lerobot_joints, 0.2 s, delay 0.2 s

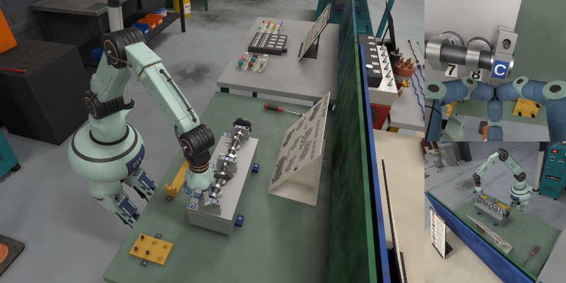R joints 26 27 91 5 54 81, 468 -228 174, 0 0 -100, -32 -95 0, 5, tips 0 -11 132, 9 5 132, -9 5 132. Torso joints 266. Base. Camera 714 -770 945, -26 70 -66, 94 33 -2
{"j1.pos": 25.7, "j2.pos": 26.9, "j3.pos": 91.4, "j4.pos": 4.5, "j5.pos": 54.1, "j6.pos": 80.7, "grip.pos": 4, "thumb_x.pos": 0.0, "thumb_y.pos": -10.9, "thumb_z.pos": 131.5, "index_x.pos": 8.9, "index_y.pos": 5.3, "index_z.pos": 131.8, "middle_x.pos": -9.3, "middle_y.pos": 5.0, "middle_z.pos": 131.7, "t1.pos": 265.8, "forward.pos": 0.0, "left.pos": 0.0, "turn_left.pos": 0.0}

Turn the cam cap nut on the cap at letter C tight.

{"j1.pos": 25.9, "j2.pos": 26.8, "j3.pos": 91.4, "j4.pos": 5.0, "j5.pos": 54.1, "j6.pos": 135.3, "grip.pos": 0, "thumb_x.pos": 0.0, "thumb_y.pos": -5.9, "thumb_z.pos": 128.5, "index_x.pos": 2.9, "index_y.pos": 1.3, "index_z.pos": 127.8, "middle_x.pos": -2.3, "middle_y.pos": 1.0, "middle_z.pos": 126.7, "t1.pos": 265.8, "forward.pos": 0.0, "left.pos": 0.0, "turn_left.pos": 0.0}
